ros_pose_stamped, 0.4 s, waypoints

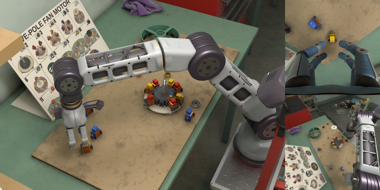R 793 449 90, 2 3 -100, -72 70 0, 33, tips 18 -24 146, 18 25 147, -18 24 146, -18 -24 147. Base. Camera 240 1013 1005, 35 -63 -70, -88 -48 -1
pose: {position: {x: 0.7930, y: 0.4490, z: 0.0898}, orientation: {x: -0.390, y: 0.921, z: 0.008, w: 0.015}}
gripper: {position: 0.0328}
thumb: {thumb_x: 0.0184, thumb_y: -0.0241, thumb_z: 0.1464}
index: {index_x: 0.0184, index_y: 0.0246, index_z: 0.1468}
middle: {middle_x: -0.0184, middle_y: 0.0243, middle_z: 0.1464}
ring: {ring_x: -0.0184, ring_y: -0.0239, ring_z: 0.1468}
base: {forward: 0.0000, left: 0.0000, turn_left: 0.000}

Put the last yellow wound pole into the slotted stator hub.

pose: {position: {x: 0.7923, y: 0.4484, z: 0.0717}, orientation: {x: -0.390, y: 0.921, z: 0.008, w: 0.015}}
gripper: {position: 0.0235}
thumb: {thumb_x: 0.0184, thumb_y: -0.0191, thumb_z: 0.1464}
index: {index_x: 0.0184, index_y: 0.0196, index_z: 0.1468}
middle: {middle_x: -0.0184, middle_y: 0.0203, middle_z: 0.1464}
ring: {ring_x: -0.0184, ring_y: -0.0188, ring_z: 0.1468}
base: {forward: 0.0000, left: -0.0001, turn_left: 0.000}
